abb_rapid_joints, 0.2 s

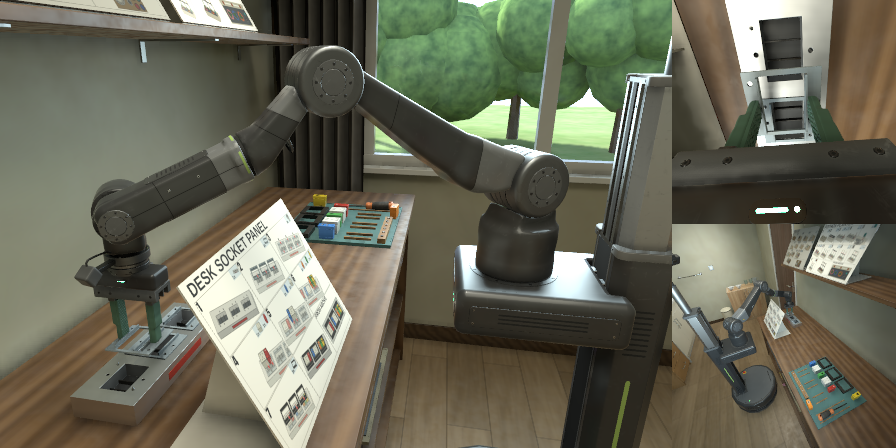R joints -31 71 42 0 67 121, 697 308 96, 0 -1 -100, 100 1 0, 50. Torso joints 520. Base. Camera 213 969 541, 20 -93 -32, -98 -21 0
MoveAbsJ [-31.2,71.2,41.6,-0.3,67.5,120.8], vmax, fine, tool0;
g_MoveTo 49.6;
Set_torso [519.7];
Set_base [0.0,0.0,0.0];

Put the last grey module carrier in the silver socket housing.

MoveAbsJ [-33.8,75.0,35.1,0.0,69.7,123.8], vmax, fine, tool0;
g_MoveTo 39.7;
